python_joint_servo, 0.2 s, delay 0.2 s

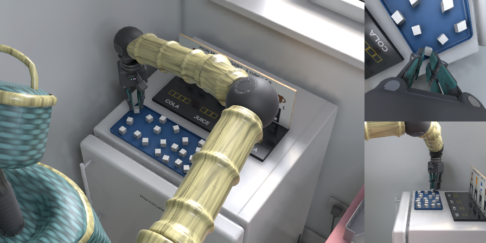R joints 99 -3 70 81 102 72 -145, 699 283 892, 0 0 -100, -71 71 0, 16. Torso joints 653. Base. Camera -217 -559 2236, 53 38 -76, 59 -81 0
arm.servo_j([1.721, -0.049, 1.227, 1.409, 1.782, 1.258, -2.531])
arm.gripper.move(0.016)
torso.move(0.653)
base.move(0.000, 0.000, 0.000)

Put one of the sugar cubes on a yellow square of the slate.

arm.servo_j([1.719, -0.001, 1.252, 1.376, 1.780, 1.294, -2.865])
arm.gripper.move(0.014)
